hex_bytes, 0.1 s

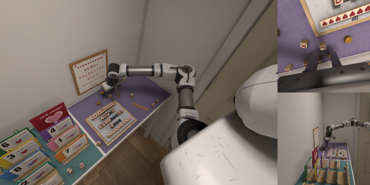R -91 723 601, -13 98 15, -75 0 -67, 32. Base. Camera 780, 10 75 65, 99 -14 0

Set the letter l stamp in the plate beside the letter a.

8037FC80E800800800B47800800800
